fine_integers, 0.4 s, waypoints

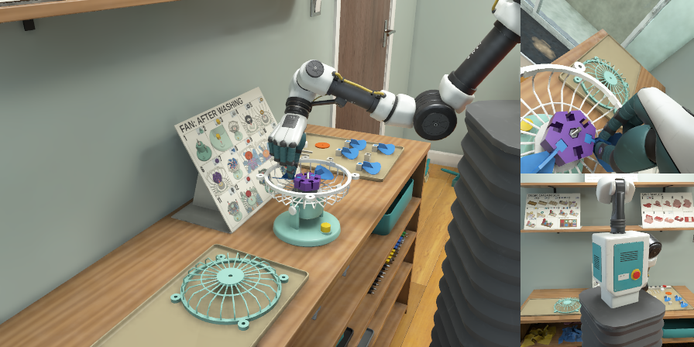R 501 -180 156, 4 10 -99, 32 94 10, 0, tips 15 38 124, 16 54 125, 7 45 63, -10 43 56, -22 42 51. Base. Camera 451 877 627, 11 -91 -41, -99 -11 -2
50147,-18049,15553,5094,30765,1614,0,1461,3810,12390,1644,5397,12511,666,4478,6257,-1000,4269,5612,-2208,4219,5100,0,0,0

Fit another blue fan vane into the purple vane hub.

50121,-18074,15885,5095,30763,1615,0,1492,3612,12373,1550,5774,12489,666,4378,6756,-991,4202,5914,-2108,4017,5297,-5,0,-4
